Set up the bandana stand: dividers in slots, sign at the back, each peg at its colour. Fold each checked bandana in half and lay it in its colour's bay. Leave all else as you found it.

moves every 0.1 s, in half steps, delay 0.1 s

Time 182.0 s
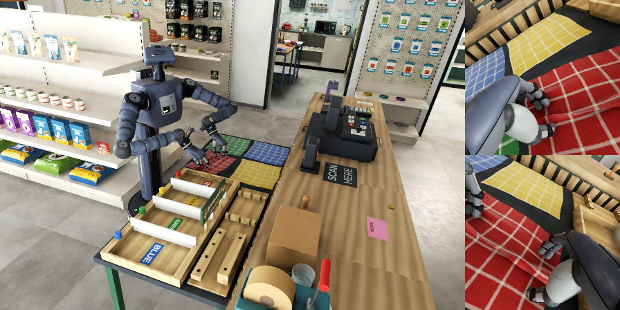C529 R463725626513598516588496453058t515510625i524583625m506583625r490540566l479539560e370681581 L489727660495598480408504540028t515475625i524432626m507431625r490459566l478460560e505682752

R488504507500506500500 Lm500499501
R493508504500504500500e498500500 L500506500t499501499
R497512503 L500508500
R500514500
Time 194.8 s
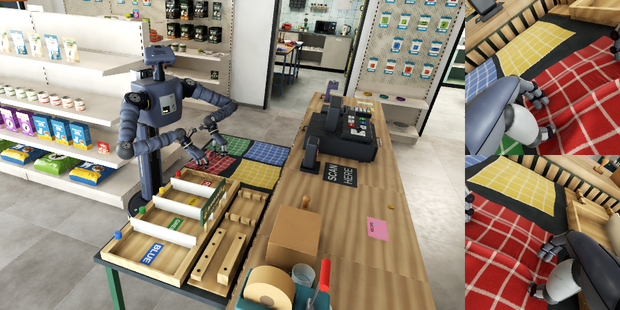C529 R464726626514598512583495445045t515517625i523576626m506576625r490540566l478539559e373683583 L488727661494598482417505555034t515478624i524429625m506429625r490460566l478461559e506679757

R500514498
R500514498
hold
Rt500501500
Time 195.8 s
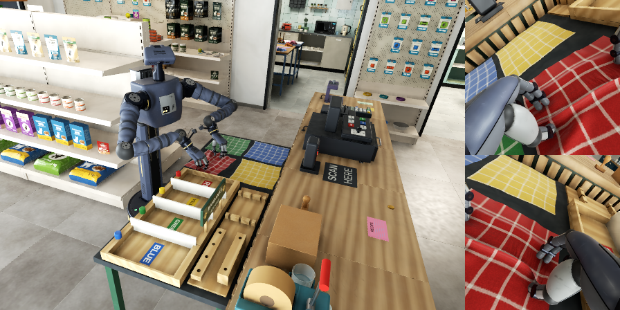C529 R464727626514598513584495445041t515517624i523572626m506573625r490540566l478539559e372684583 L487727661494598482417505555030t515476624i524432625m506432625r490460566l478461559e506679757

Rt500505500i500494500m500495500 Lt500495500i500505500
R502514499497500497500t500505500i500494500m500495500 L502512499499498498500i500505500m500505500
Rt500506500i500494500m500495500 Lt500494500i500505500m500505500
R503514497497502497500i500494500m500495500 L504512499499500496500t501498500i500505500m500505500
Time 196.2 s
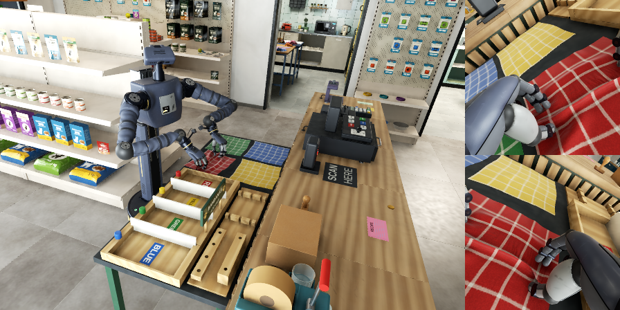C529 R464727626515598512584494446033t515518625i523565626m506567625r490540566l478539559e372684583 L487726661495598481417507555024t514476625i524438625m506437625r490460566l478461559e506679757

Rt500507500i500494500m500495500 Li500505500m500505500
R503516497499500498500t500508500i500494500m500495500 Li500506500m500505500
R503516497499500496500t500509500i500493500m500495500 Li500506500m500505500
R503516497497500495500t500510499i500493499m500494499 L502514499499500498500i500507500m500505500
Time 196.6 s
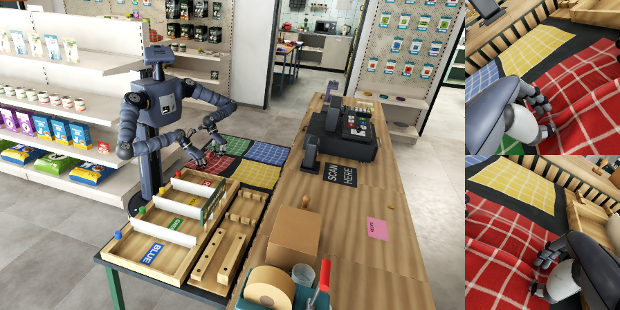C529 R464727626516598511583492445026t515519625i523558626m506561626r490540566l478539559e372684583 L487726661497598480417509555019t515476625i524443626m506442625r490460566l478461559e506679757

Rt500511499i500493499m500494500 Li500508499m500505500
Rt500512499i500494499m500495500 Li499508498m500505500
Ri500495499m500495500 Lm500506500
Rt501513499m500495500 Lt500495500m500501500
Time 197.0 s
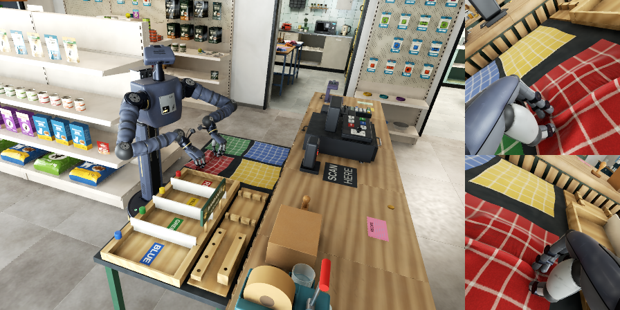C529 R463726626518598511583491446017t514520625i524550625m506554626r490540566l478539559e371684583 L487726661498598479417510555013t515476625i525449626m506448626r490460566l478461559e505680757

Rt501514499m500495500 Lt501486497i498507497m500504497r500500499l501499499
Rt501515499m500496500 Lt502477494i496511495m499507495r500500497l501499498
Rt501516499 Lt502475492i495513495m499510495l501500497
Rt501517497m500497499 Lm499508496r500500497l501500497
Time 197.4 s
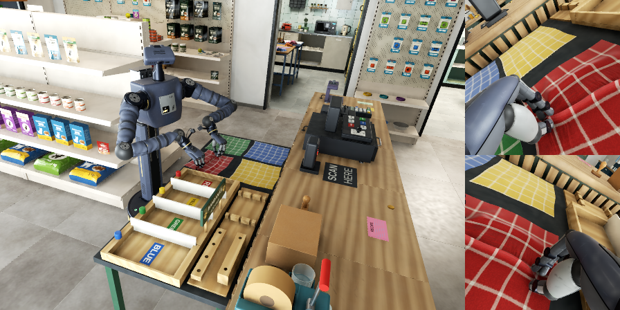C529 R463726626518598511584491446011t514521626i524547624m506548626r490540566l478539559e371684583 L488727661498598478417511555000t515468624i524453624m506452624r490460565l479461558e505680757

Rt502526494i498495498m499493497r500500498l501500498 Lr500500497
Rt503534490i497491496m499491495r500500497 Lm498508496r500500497l500500498
Rt502531490i497491496m499492495l501501497 Lt502480493r500500497l500500498
R506516493r500500497 Ll500500498
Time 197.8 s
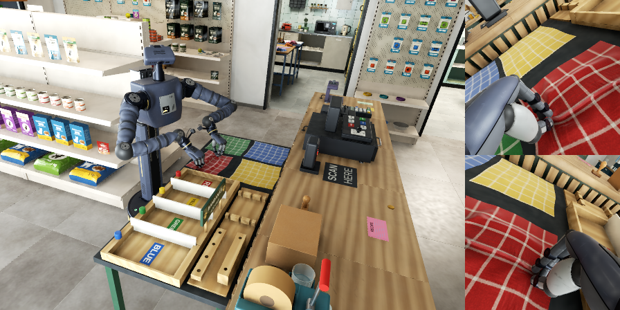C529 R463727626518598511584491446000t515529625i523544624m505544624r490540564l479539558e371684583 L487727661498598478417511555000t515467623i522454624m508453624r490460561l479461555e505680757

Rt502528490i497494497r500500497l501500498 Lt502479493m497509495r500499497l500499498
Rr500500497l500500498 Ll500499498
Rr500500497l500500498
Rl500500498 Lr499499499l500499499
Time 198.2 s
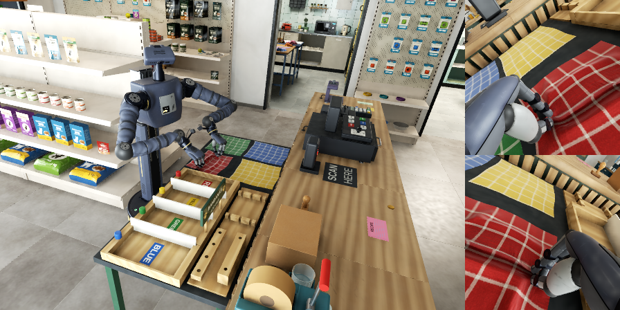C529 R464727626518598511583490446000t516529625i524543623m506543623r490540561l479540555e371684583 L487727661498598478417511555000t516467624i522454624m508453624r490459558l479460552e505680757

Rr500501497l500501498
Rl500501498 Lr500499499l500499499
Rl500501498 Lr500499499
Rr499501499
Rr499501499l500501499 Lr500499499
Rt502529490
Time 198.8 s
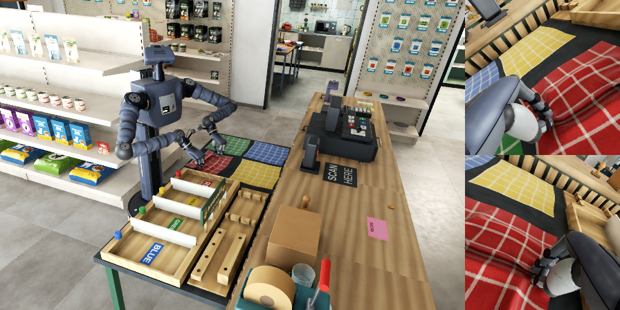C529 R464727626518598511583490446000t516529625i524543623m506543623r490541557l479541552e371685583 L487727661498598478417511555000t516467624i522453624m508453624r490458556l478459551e505680757

Rr500501499
hold
Rr500501499
hold
hold
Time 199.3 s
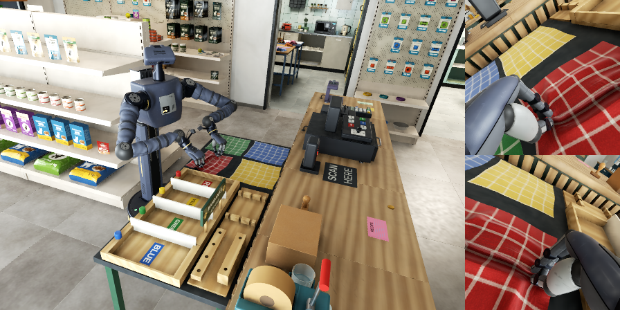C529 R464727626519598510583490446000t516531625i524543623m506543623r490543556l478542551e371685583 L487727661498598479417511555000t516467624i522453624m508453624r490457556l478459551e505680757

hold
hold
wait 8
R503514497498502500500t501524492i497496499m499497498r500500501
R503512497497502497500t500511496i500507501m500510501r500499504l500499501
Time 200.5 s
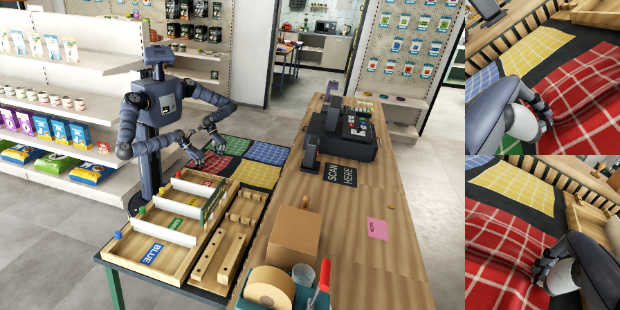C529 R464727626519598510583490446000t516531625i524544623m506543623r490543556l478542551e371685583 L487727661498598479417511555000t516467624i522453624m508453624r490457556l478459551e505680757

R505510497495500495500t499496499i501521503m501521502r500498508l500499504
R507508496494500492500t499490500i502527503m501525503r500499505l501498505
R507506496t499486500i500521500m501521501l500499504
R503506497497500497500t499488500i499512499m500511501r500500502
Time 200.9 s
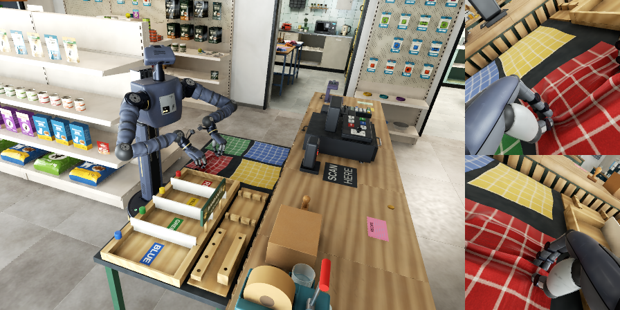C529 R465727626523597507583485446015t516531624i525561626m506561625r490541562l478540555e370686584 L487727661498598479417511555000t516467624i522453624m508453624r490457556l478459551e505680757

R500508498499500498500t499488500i499504499m500506500l500500502
Rt498488500i500501500m500502500r500500502
R500506500t498488501i500499500m500499500r500500502l501500502
Rt498493502i499500500m500499500r500499502l501499502
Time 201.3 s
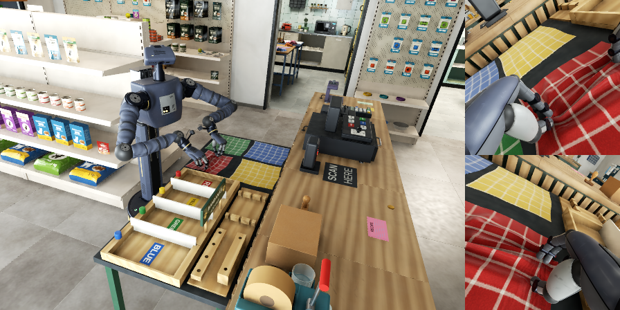C529 R465727625525597506582482446032t516526623i524572625m507573625r490541564l478540557e370686584 L487727661498598479417510555000t516467624i522453624m508453624r490457556l478459551e505680757

Rt500505500i499497499m500496499r500499500l501499501
Rt501514498i499493499m500494498r500500497l500500498
Rt502519495i499491498m499492497l501500497
Rt501514497r500500497
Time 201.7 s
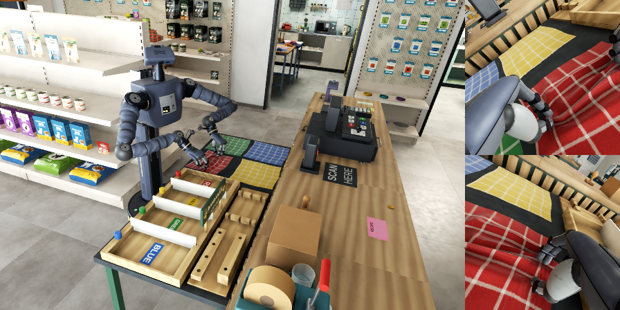C529 R465727625524597506582483446026t516528623i523569624m507569624r490540565l479539558e370686584 L487727661498598479417511555000t516467624i522453624m508453624r490457556l478459551e505680757

Rt499487503i501506501m500505502r500500502l500500502
Rr500500502
R502502500501500502500m501507503r500500502
R500506500503500505500t499489502r500500502l500500501
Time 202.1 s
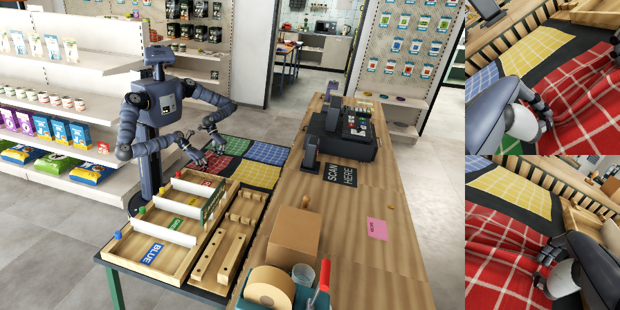C529 R465727625525597506582482446023t516532622i523569625m506569624r490540564l479539558e370686584 L487727661498598479417510555000t516467624i522453624m508453624r490457556l478459551e505680757

R500508498504500507500t499489502m500501500
R500510498506500510500t499488502
R500510500507500512500t498487503
R500512500507500512500t498486502
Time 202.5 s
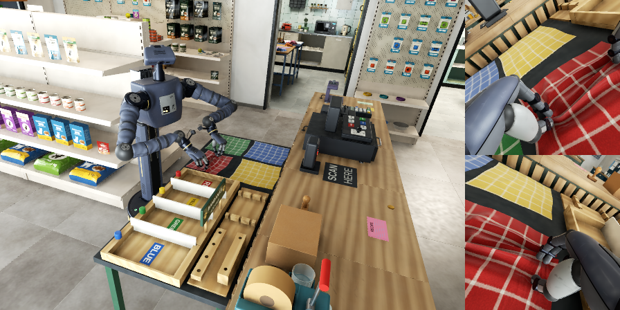C529 R465727625521597509583487446027t516529623i524571625m506572625r490540566l479539559e371685584 L488727661498598479417511555000t516467624i522453624m508453624r490457556l478459551e505680757

R500514500507500512500t498485502
R500514502508500510500t498484501e509492496
R498514501504500507500t498483502m500499500
Rt498484502
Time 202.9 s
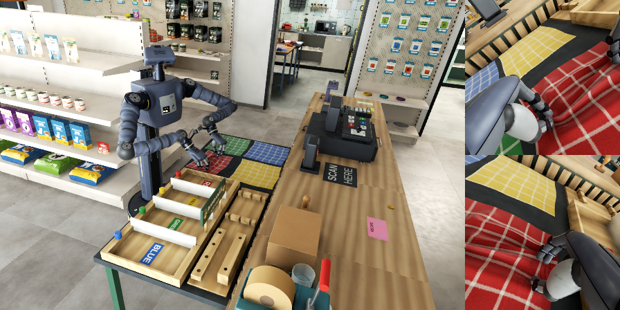C529 R466727625514598513583495445031t515526624i524571625m506572625r490540566l479539559e373684583 L487727661498598479417511555000t516467624i522453624m508453624r490457556l478459551e505680757

hold
hold
hold
hold
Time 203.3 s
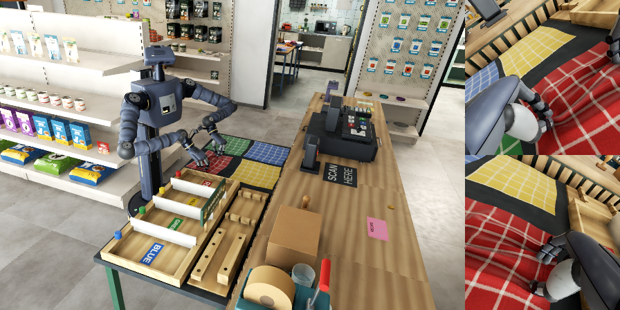C529 R466727625513598514583497445035t515521625i524571625m506571625r490540566l479539559e374683583 L487727661498598479417511555000t516467624i522453624m508453624r490457556l478459551e505680757

Rm500501500
hold
Rt500492500
R497514503
R497508503t500493500
R498500501t500494501m500501501
R500494502
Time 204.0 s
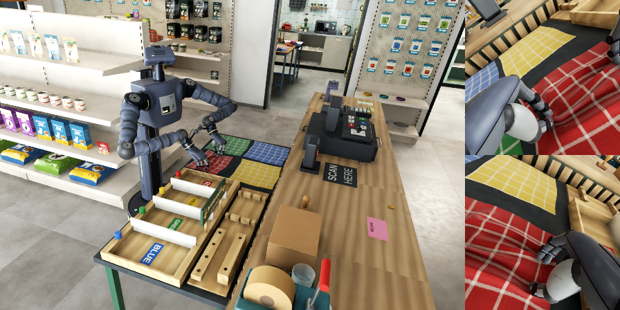C529 R465727625512598514583497445037t514519625i524571625m506571625r490540566l479539559e374683583 L487727661498598479417511555000t516467624i522453624m508453624r490457556l478459551e505680757

R500486500t501497500
R502482500t501505499
R502482500t501508499m500499500
R502486500
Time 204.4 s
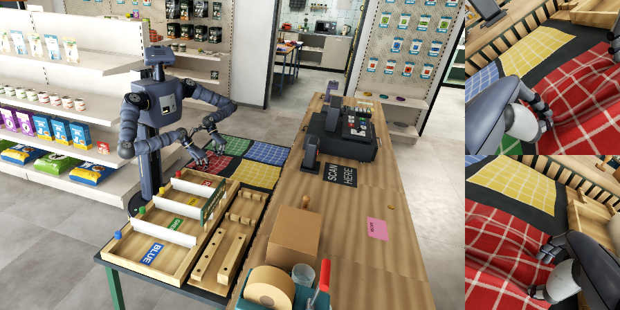C529 R465724625512598514583497445042t515515625i524571625m506572626r490540566l479539559e374682582 L487727661498598479417510555000t516467624i522453624m508453624r490457556l478459551e505680757

R502490499t500504500
hold
hold
hold
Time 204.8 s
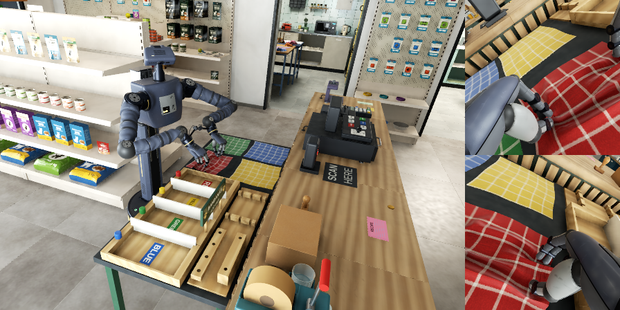C529 R465722625512598514583497445035t515522625i524571625m506571626r490540566l479539559e374681582 L487727661498598479417510555000t516467624i522453624m508453624r490457556l478459551e505680757

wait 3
R502504499
hold
R502502499
hold
hold
R502500499500498500500t500492500i500508501m500508500
R502500499500496500500
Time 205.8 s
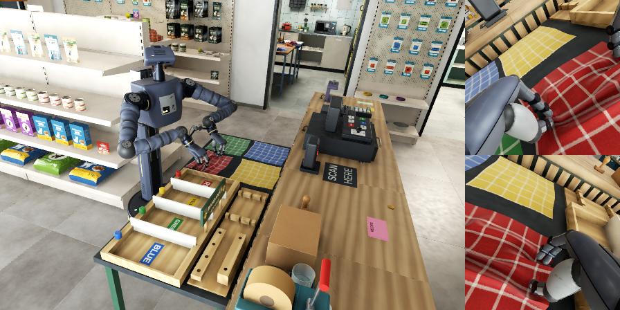C529 R465722625512598514583497445034t515522625i524571625m506571626r490540566l479539559e374681582 L487727661498598479417510555000t516467624i522453624m508453624r490457556l478459551e505680757

R503500497499496498500i500506500
R503502497499496498500
R503502497498496500500
R503502497498494500500
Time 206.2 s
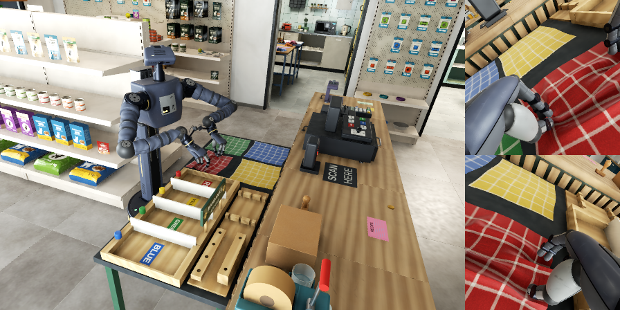C529 R465722625513598514585496447049t515514625i524579625m506579626r490540566l479539559e374681582 L487727661498598479417510555000t516467624i522453624m508453624r490457556l478459551e505680757

R503500497500494498500
R503500497500496498500
R503504497500496498500
R504508499
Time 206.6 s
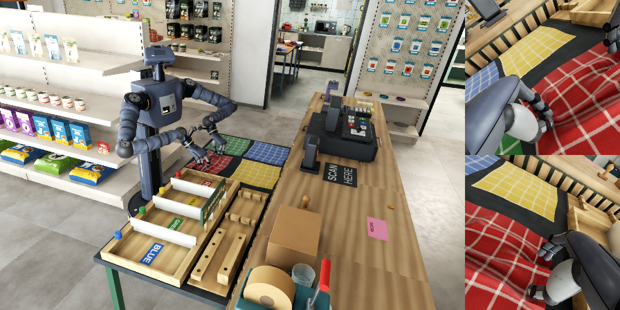C529 R466722624514598513587495451050t515514625i524579625m506579626r490540566l479539559e372680581 L487727661498598479417510555000t516467624i522453624m508453624r490457556l478459551e505680757

R502512499
R502514500
R502518500
R502518500
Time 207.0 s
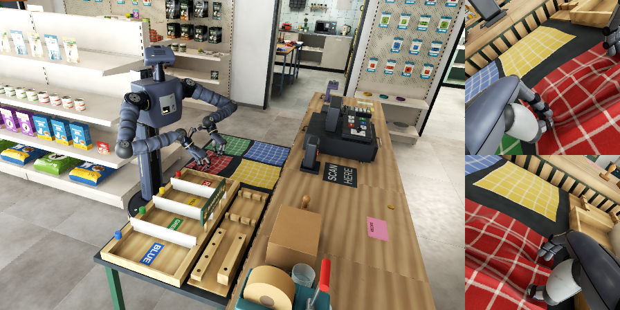C529 R466724624514598514587494452050t515514625i524579625m506579626r490540566l479539559e372681582 L487727661498598479417510555000t516467624i522453624m508453624r490457556l478459551e505680757

R500516498
R500512498
R502508499
hold
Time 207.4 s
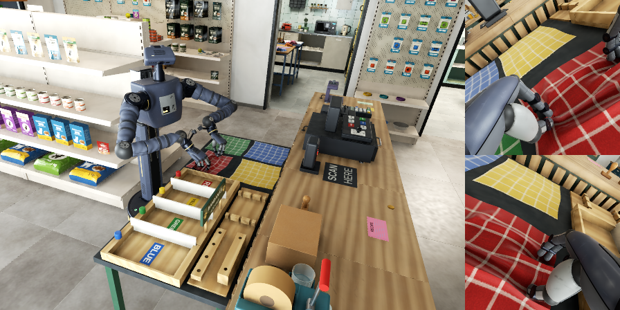C529 R466727624514598514587494452050t515514625i524579625m506579626r490540566l479539559e371682582 L487727661498598479417511555000t516467624i522453624m508453624r490457556l478459551e505680757

hold
R500508500498500500500
hold
Rt499501499
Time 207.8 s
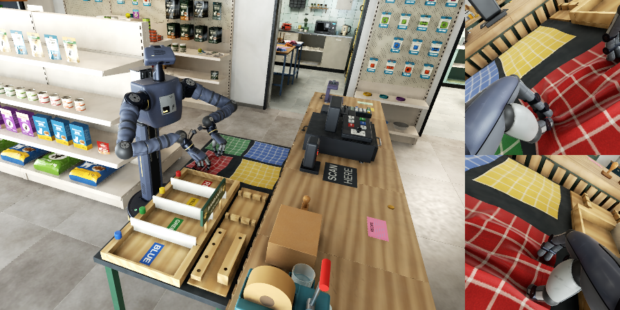C529 R466727624514598514587494452050t516514625i524579625m506579626r490540566l479539559e371682582 L487727661498598479417511555000t516467624i522453624m508453624r490457556l478459551e505680757

R502508499t499506500i500496500m500495500
Ri500495500m500494500
R505508497i500495500m500494499
R507508496i500495500m500494500
